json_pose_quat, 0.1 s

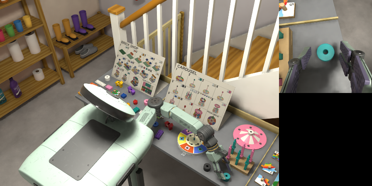R 472 -452 50, -17 -62 -77, -96 26 0, 58. Base. Camera -459 -636 1448, 59 45 -67, 56 -82 -6
{"arm": {"position": [0.472, -0.452, 0.050], "rotation": [0.272, 0.571, -0.746, 0.208], "gripper": 0.058}, "base": [0.000, 0.000, 0.000]}

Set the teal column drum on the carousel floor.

{"arm": {"position": [0.472, -0.452, 0.035], "gripper": 0.050}}
